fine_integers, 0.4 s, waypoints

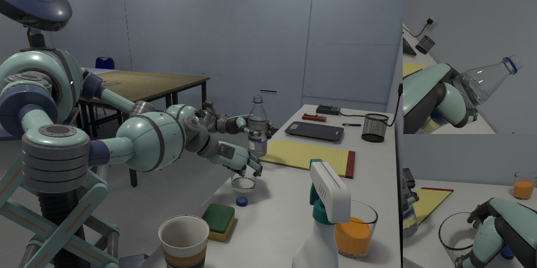R 590 -318 65, 40 48 -78, 78 -63 1, 68, tips 16 8 125, 24 93 125, 6 89 125, -10 43 56. L 687 -237 137, 18 -98 -12, -98 -16 -15, 23, tips 15 -34 122, 20 -79 125, 4 -65 122, -12 -72 120. Camera 307 -1018 451, 22 91 -35, 97 -24 -2
58967,-31783,6544,-24671,-11800,-8656,6832,1556,776,12469,2399,9266,12544,638,8950,12498,-992,4274,5585,68700,-23687,13668,13742,-13286,13731,2276,1483,-3391,12199,2048,-7857,12505,420,-6477,12240,-1230,-7207,11998

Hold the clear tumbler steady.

58905,-31755,6533,-24672,-11813,-8664,5372,1479,2533,12361,2267,8472,12663,622,8127,12467,-988,4230,5601,68175,-23575,13160,14572,-15961,14697,816,1593,-4566,11919,2034,-7258,12500,439,-6248,12102,-1230,-7206,12098
